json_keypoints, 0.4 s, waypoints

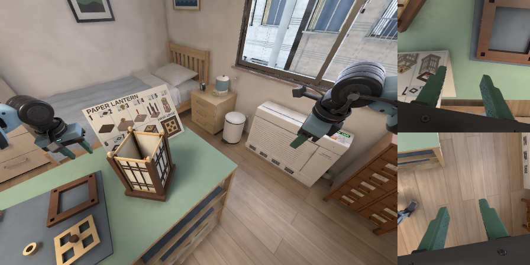R 476 -328 284, 25 -1 -97, 69 -70 19, 44. L 518 431 189, 14 -3 -99, -37 93 -8, 50. Base. Camera 148 -2 607, 75 -2 -66, -2 -100 0
{"right": {"points": [446.0, -326.8, 400.0, 454.5, -305.3, 278.0, 498.4, -350.2, 289.9]}, "left": {"points": [501.0, 434.1, 307.9, 505.1, 463.0, 186.3, 531.0, 398.2, 192.0]}, "base": [0.0, 0.0, 0.000]}

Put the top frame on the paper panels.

{"right": {"points": [446.0, -326.9, 400.1, 454.5, -305.4, 278.1, 498.5, -350.3, 290.0]}, "left": {"points": [470.9, 443.4, 178.3, 452.9, 472.3, 58.1, 489.4, 412.6, 58.6]}, "base": [0.0, 0.1, 0.000]}
